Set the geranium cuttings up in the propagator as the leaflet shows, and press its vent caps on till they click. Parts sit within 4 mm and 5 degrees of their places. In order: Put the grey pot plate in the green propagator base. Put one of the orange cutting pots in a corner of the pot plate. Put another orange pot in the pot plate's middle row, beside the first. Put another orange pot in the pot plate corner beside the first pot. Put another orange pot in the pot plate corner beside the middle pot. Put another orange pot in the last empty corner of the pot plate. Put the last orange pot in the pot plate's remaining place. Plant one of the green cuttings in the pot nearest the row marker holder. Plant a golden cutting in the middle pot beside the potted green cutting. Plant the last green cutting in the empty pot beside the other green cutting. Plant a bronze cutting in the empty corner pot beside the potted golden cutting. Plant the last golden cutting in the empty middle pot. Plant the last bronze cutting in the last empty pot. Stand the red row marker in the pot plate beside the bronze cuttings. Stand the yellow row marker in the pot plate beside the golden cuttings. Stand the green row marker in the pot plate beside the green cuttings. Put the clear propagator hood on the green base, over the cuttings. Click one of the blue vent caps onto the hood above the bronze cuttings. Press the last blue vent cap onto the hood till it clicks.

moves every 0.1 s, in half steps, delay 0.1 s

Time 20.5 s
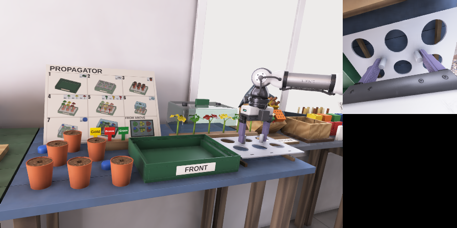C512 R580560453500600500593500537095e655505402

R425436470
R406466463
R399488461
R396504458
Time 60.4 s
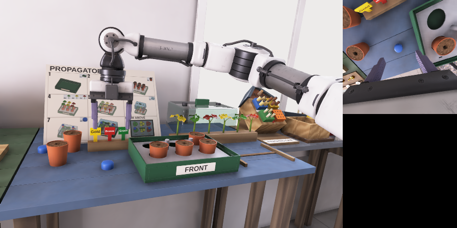C512 R459546407500600500598500520076e549496409

R387524493503500500500
R388524495
R394522495
R418518498
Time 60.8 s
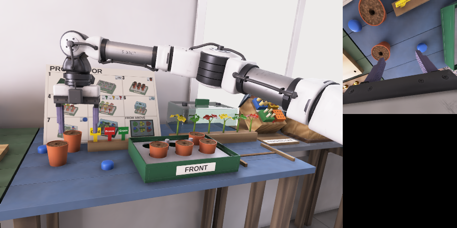C512 R434551406500600500598500520076e520502390

R446514497
R474506501
hold
hold
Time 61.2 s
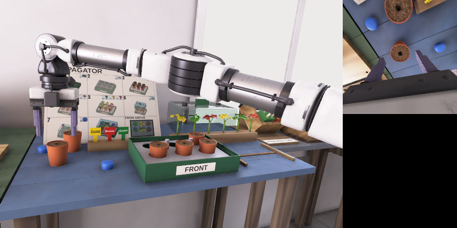C512 R424552405500600500598500520076e511505380

R500502500
hold
hold
R501510499
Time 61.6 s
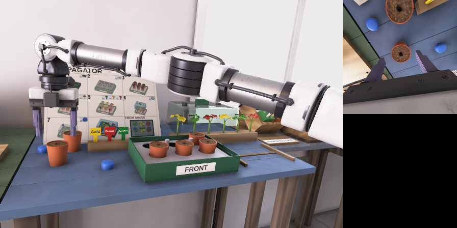C512 R424553405500600500598500520076e511505381

R503522497
R504536496
R504542499
R501538499
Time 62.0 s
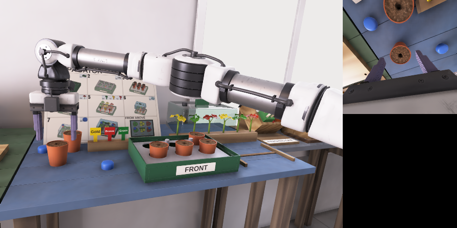C512 R425557405500600501598500520076e512506383

R500530500499500499460
R500518500499500499460
R500508500500500500460
hold
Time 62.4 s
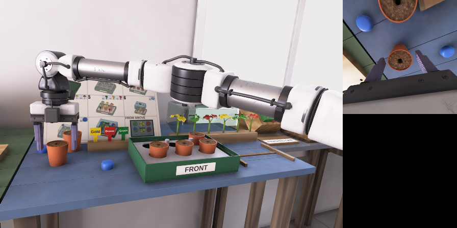C512 R425563405501600500598499520076e512509384

hold
hold
hold
R500500500500500500460
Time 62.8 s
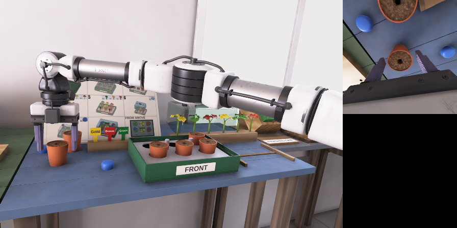C512 R425563405500600500598500520071e513509384

R500500500500500500460
R500500500500500500490
R500500500500500500490
R500500500500500500490
hold
R500498500
R503484500
R508468503
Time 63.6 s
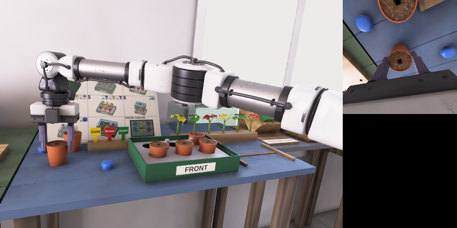C512 R425563405500600500598500520055e513509384

R537458515
R572460527
R600466537
R605468537
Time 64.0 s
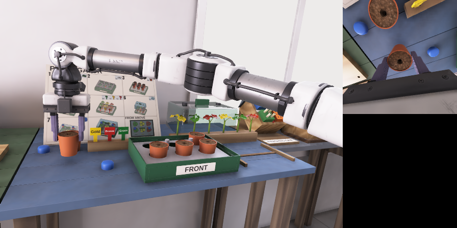C512 R434555408500600501598500520055e521505392

R608470538
R608470538
R610472539
R610472539
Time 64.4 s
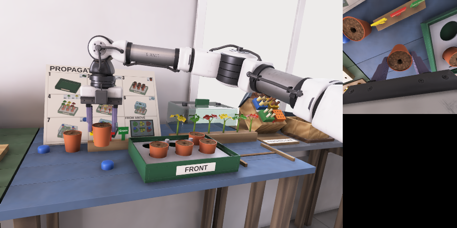C512 R456550416500600501598500520055e543499407

R608472538
R607474539
R604490539
R596514535499500501500
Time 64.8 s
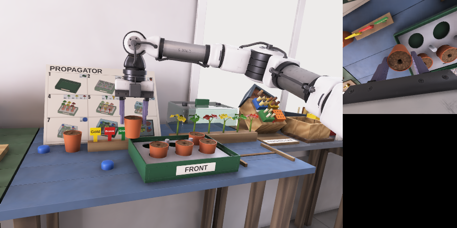C512 R477545423500600501598500520055e564495413

R565546522
R532566509
R508562501
R503542500
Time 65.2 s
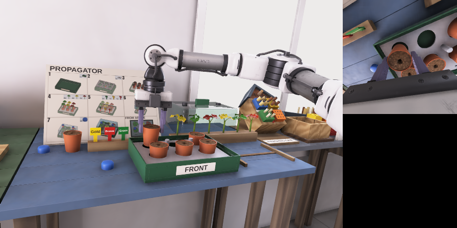C512 R489555427500600500598500520055e578499416

R501518501
hold
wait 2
R500504500
R500508500
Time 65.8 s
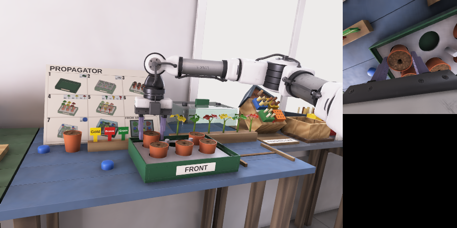C512 R489558427500600500598500520055e579502416

R500512500
R500510500
R500506500
R500502500500500500511
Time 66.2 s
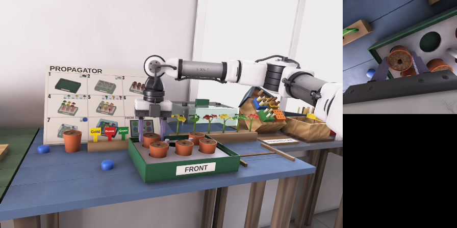C512 R489561427500600500598500520055e579503417

hold
R500500500
hold
R500498500
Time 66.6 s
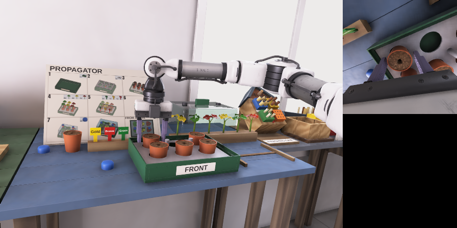C512 R489561427500600500598500520066e579503417

R500486500
R499470501500498500510
R494442502504494502500
R484420503508488503500
